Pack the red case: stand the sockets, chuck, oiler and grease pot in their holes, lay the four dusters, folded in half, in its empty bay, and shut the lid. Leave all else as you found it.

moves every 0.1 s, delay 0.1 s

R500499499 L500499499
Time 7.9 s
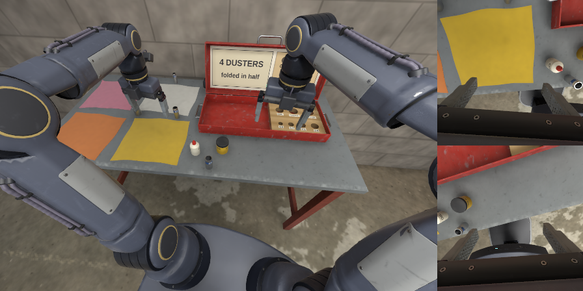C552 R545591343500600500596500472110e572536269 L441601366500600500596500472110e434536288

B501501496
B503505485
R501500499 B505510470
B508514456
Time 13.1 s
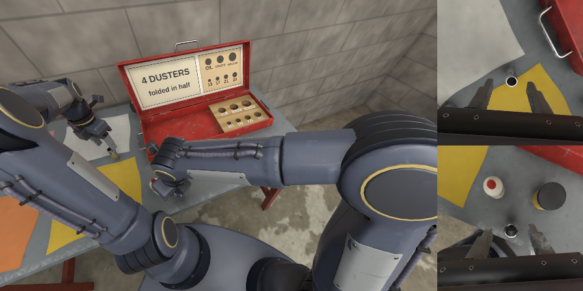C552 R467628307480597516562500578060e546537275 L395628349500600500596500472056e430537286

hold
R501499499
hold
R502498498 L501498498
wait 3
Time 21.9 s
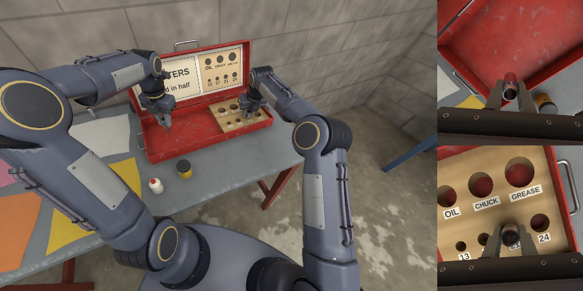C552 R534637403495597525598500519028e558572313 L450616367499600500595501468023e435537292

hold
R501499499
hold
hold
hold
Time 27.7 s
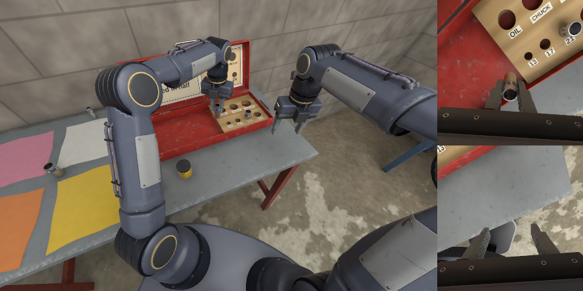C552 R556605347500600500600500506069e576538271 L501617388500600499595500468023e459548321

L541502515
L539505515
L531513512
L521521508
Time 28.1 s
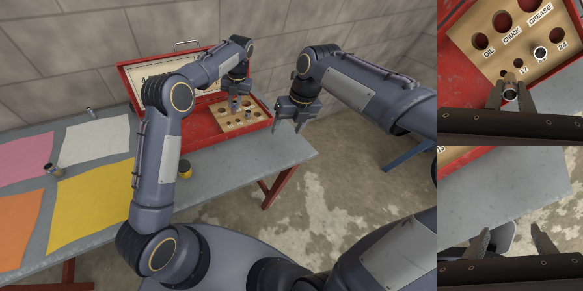C552 R556605347500600500600500506069e576538271 L519619395500600499595500468023e473558329

L510523504
L503519501
L499511499
hold
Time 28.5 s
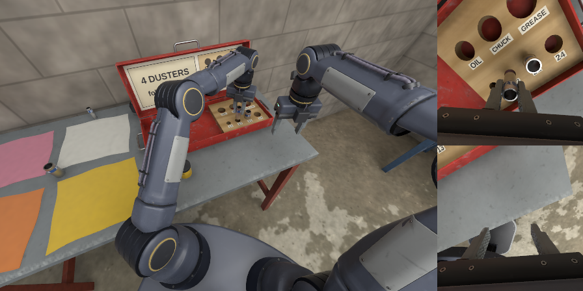C552 R556605347500600500600500506069e576538271 L523628397500600499595500468023e478563333

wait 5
L499499499
hold
hold
hold
L500500499
L500502499
L500503499
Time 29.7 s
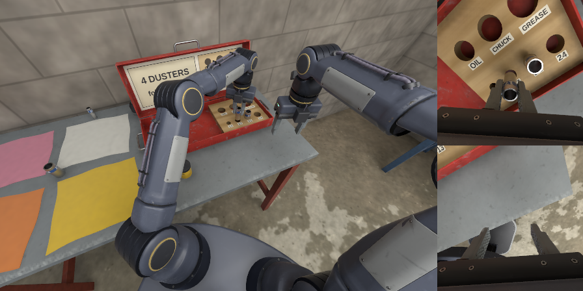C552 R556605347500600500600500506069e576538271 L522629397500600500595500468023e478563333

L500503499
L500504498
L500504498
L500503499
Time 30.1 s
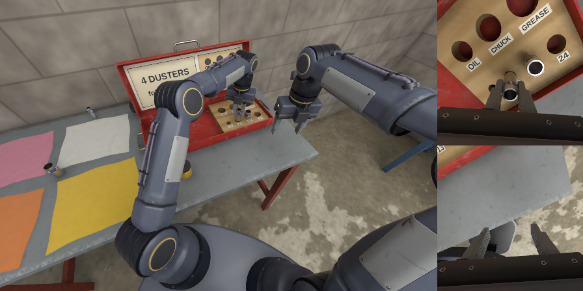C552 R556605347500600500600500506069e576538271 L523631397500600499595500468023e478563333

L499504500
L499504499
L500504499
L500503499
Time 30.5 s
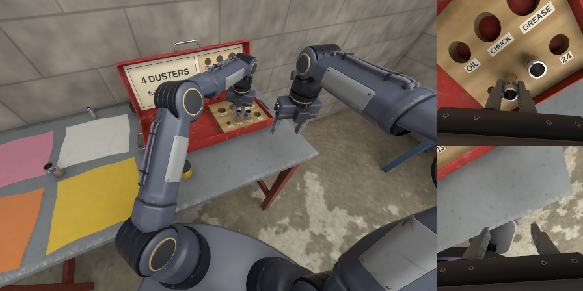C552 R556605347500600500600500506069e576538271 L522633397500600499595500468023e478564333

L499504499
L499504499
L500504499
L500504499
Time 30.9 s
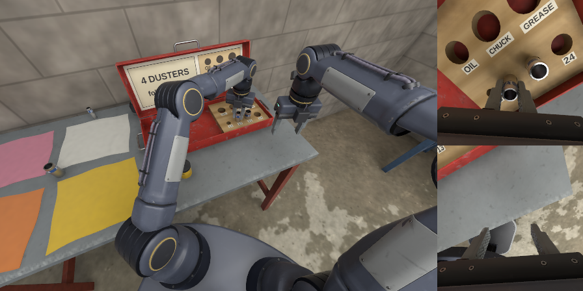C552 R556605347500600500600500506069e576538271 L522635397500600499595500468023e478564334

L500504499
L499503499
L499504499
hold
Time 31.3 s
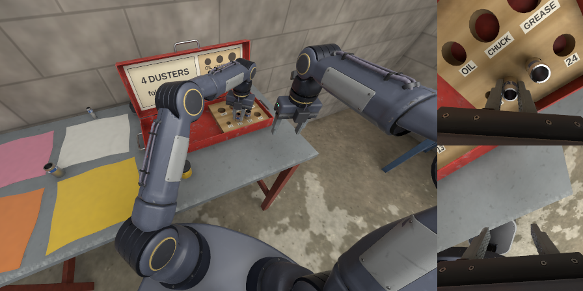C552 R556605347500600500600500506069e576538271 L523637397500600499595500468023e478564334

L500502499
L500499499
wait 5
L500499499500500500513
hold
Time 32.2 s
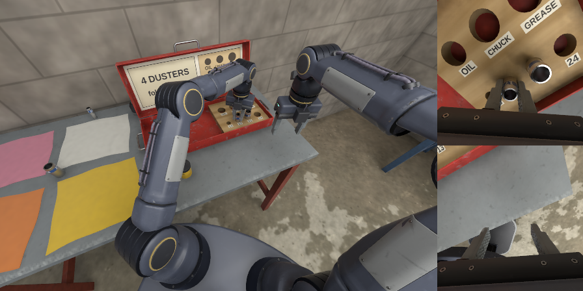C552 R556605347500600500600500506069e576538271 L522637397500600499595500468023e478565334

hold
hold
hold
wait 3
L499489499
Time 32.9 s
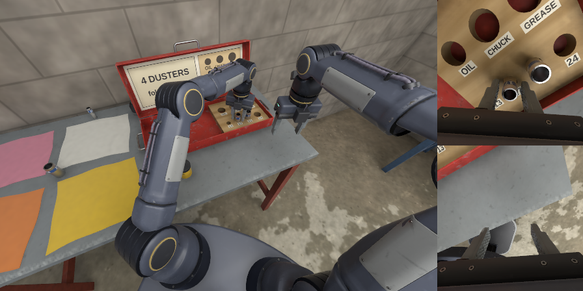C552 R556605347500600500600500506069e576538271 L523637397500600499595500468036e478565334

L499476499
L498464498
L494459496500499500503
L482464491501497500500
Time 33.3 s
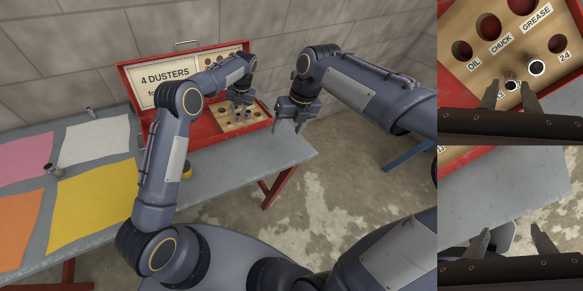C552 R556605347500600500600500506069e576538271 L522629397500600499595500468036e478563333

L470475486502495500504
L461487483502494500500
L458495482502494500506
L457498482502494500500
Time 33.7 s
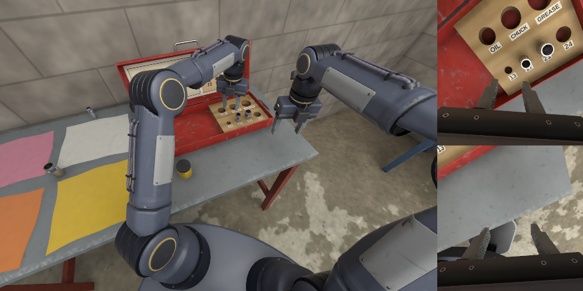C552 R556605347500600500600500506069e576538271 L511617392500600502597501474040e468552325

L458498481502494499500
L457498481502494500500
L457498481502494500504
L457498481503494500500
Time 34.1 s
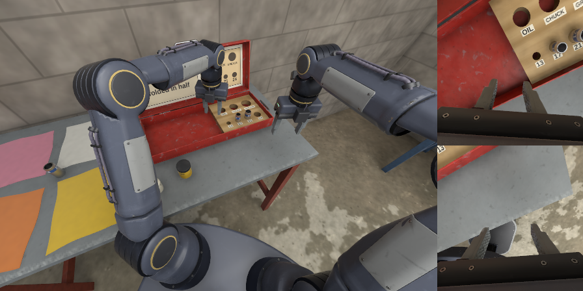C552 R556605347500600500600500506069e576538271 L492617384500600505599501483043e454543314

L458498481503494500500
L458498481502494500500
L458498482502494500505
L458498482502494500500
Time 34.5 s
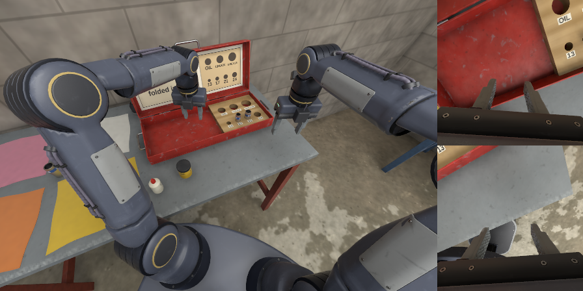C552 R556605347500600500600500506069e576538272 L474616376500600510600501492047e443537300

L457498481502493500500
L458498481502494500500
L457499482502494500504
L457499482502494500500
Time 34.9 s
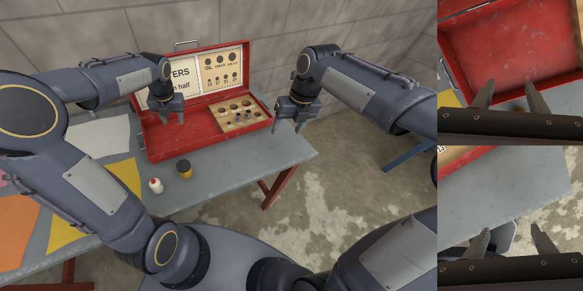C552 R556605347500600500600500506069e576538272 L455616368499599513600500501052e436535288

L458499483502494500500
L458498482502494500500
L457498483503493500500
L457499483503493501500
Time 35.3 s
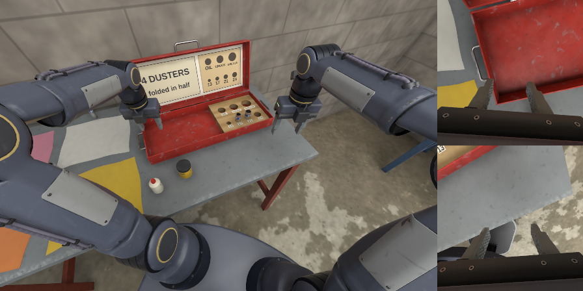C552 R556605347500600500600500506069e576538272 L436616360499599516599500511056e432534276

L455500483502494501503
L457499484502494501500
L455499483502493501500
L456499483502494501500
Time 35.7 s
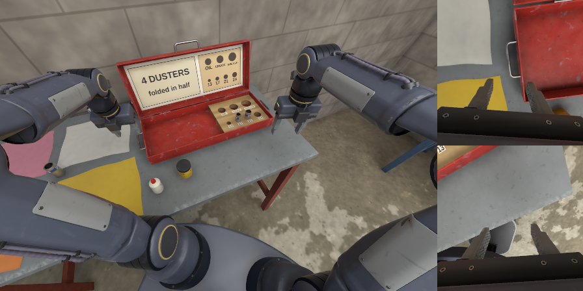C552 R556605347500600500600500506069e576538272 L417616353496598519598500520059e431534268

L457500485502494501500
L457500485502494501500
L455500484502493501500
L456500485502493501500
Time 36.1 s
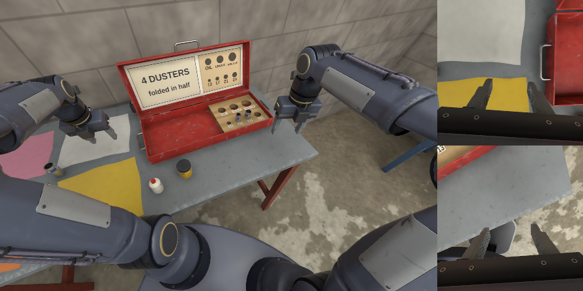C552 R556605347500600500600500506069e576538272 L400616348494597522596500528059e432534266

L455500485502494502500
L455500484502494502500
L456499485502494501500
L456500485502494501500
